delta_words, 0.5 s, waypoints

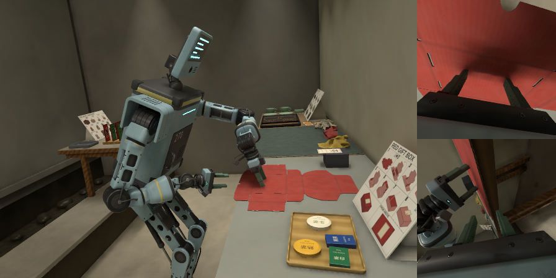R 27 519 1340, 90 22 38, -27 96 7, 44. L 207 529 1317, 31 95 -8, 26 0 97, 80. Base. Camera 546, -2 22 98, 99 11 0

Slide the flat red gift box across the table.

R right 0 L left 36 down 9 away 1 ccw 1 tipleft 1 close 1
